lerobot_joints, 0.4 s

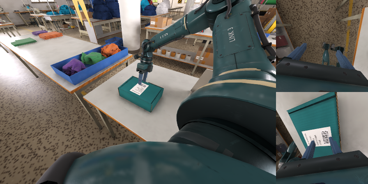R joints -48 136 18 89 -36 59 -16, 465 -343 913, -9 24 -97, 34 -91 -26, 47. L joints 124 58 -100 101 -68 105 45, 421 292 1107, 0 0 -100, 0 -100 0, 100. Torso joints 357. Base. Head -35 45. Camera 95 -47 1287, 58 -41 -71, -58 -82 0
{"right_j1.pos": -48.0, "right_j2.pos": 135.7, "right_j3.pos": 18.0, "right_j4.pos": 88.7, "right_j5.pos": -36.5, "right_j6.pos": 59.4, "right_j7.pos": -15.5, "right_grip.pos": 43, "left_j1.pos": 124.1, "left_j2.pos": 57.8, "left_j3.pos": -100.0, "left_j4.pos": 101.2, "left_j5.pos": -68.5, "left_j6.pos": 104.7, "left_j7.pos": 44.5, "left_grip.pos": 91, "t1.pos": 356.7, "forward.pos": 0.0, "left.pos": 0.0, "turn_left.pos": 0.0, "pan.pos": -35.4, "tilt.pos": 45.1}

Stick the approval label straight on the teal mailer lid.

{"right_j1.pos": -44.1, "right_j2.pos": 141.1, "right_j3.pos": 17.3, "right_j4.pos": 100.7, "right_j5.pos": -55.3, "right_j6.pos": 51.0, "right_j7.pos": 5.9, "right_grip.pos": 43, "left_j1.pos": 124.1, "left_j2.pos": 57.7, "left_j3.pos": -100.0, "left_j4.pos": 101.2, "left_j5.pos": -68.5, "left_j6.pos": 104.8, "left_j7.pos": 44.6, "left_grip.pos": 91, "t1.pos": 356.5, "forward.pos": 0.0, "left.pos": 0.0, "turn_left.pos": 0.0, "pan.pos": -35.6, "tilt.pos": 45.1}
